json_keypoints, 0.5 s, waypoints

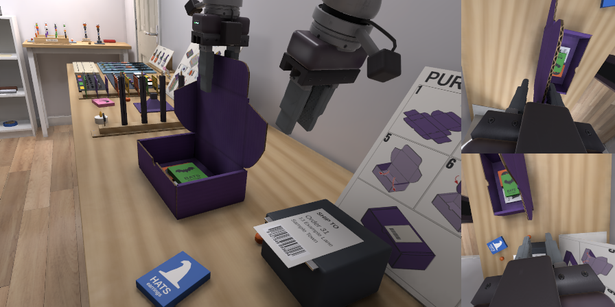R 515 -251 186, -1 32 -95, 100 1 -1, 30. L 499 -39 196, -1 1 -100, -100 -1 1, 39. Base. Camera 205 -568 318, 49 77 -40, 86 -51 6
{"right": {"points": [516.2, -289.5, 299.3, 489.4, -251.2, 186.0, 539.7, -250.5, 185.5]}, "left": {"points": [500.1, -40.7, 316.1, 469.2, -39.2, 196.5, 528.5, -38.8, 195.8]}, "base": [0.0, 0.0, 0.000]}

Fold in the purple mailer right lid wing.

{"right": {"points": [544.5, -280.0, 259.3, 518.0, -227.9, 151.5, 568.4, -227.3, 151.2]}, "left": {"points": [500.2, -45.5, 313.9, 488.9, -44.8, 194.0, 509.2, -44.6, 193.8]}, "base": [-0.4, -0.2, 0.000]}
